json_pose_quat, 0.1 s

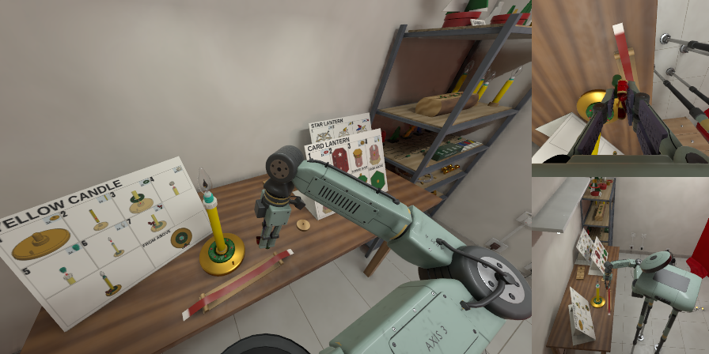R 554 -1 896, -8 17 -98, -96 -28 3, 18. Base. Camera 243 0 1342, 81 0 -59, 0 -100 0
{"arm": {"position": [0.554, -0.001, 0.896], "rotation": [0.044, -0.796, 0.597, 0.085], "gripper": 0.018}, "base": [0.000, 0.000, 0.000]}

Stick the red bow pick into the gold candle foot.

{"arm": {"position": [0.546, 0.022, 0.897], "rotation": [0.047, -0.830, 0.547, 0.099], "gripper": 0.000}}
